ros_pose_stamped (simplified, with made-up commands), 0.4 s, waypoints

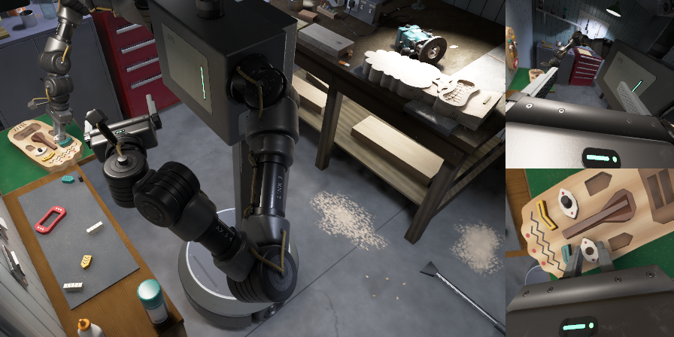R 439 -515 46, 35 4 -94, 12 -99 0, 27. L 360 132 549, -35 -94 -7, -93 34 12, 110. Base. Camera 534 790 1056, -42 -53 -74, -79 61 0
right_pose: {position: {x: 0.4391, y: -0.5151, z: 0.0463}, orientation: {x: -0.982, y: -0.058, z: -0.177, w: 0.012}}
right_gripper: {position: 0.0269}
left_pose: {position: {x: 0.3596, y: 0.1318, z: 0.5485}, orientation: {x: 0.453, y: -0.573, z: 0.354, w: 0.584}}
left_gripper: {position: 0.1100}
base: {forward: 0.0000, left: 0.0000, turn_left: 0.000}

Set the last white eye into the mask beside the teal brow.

right_pose: {position: {x: 0.4317, y: -0.5147, z: 0.0422}, orientation: {x: -0.983, y: -0.057, z: -0.172, w: 0.011}}
right_gripper: {position: 0.0000}
left_pose: {position: {x: 0.3594, y: 0.1309, z: 0.5486}, orientation: {x: 0.454, y: -0.573, z: 0.354, w: 0.583}}
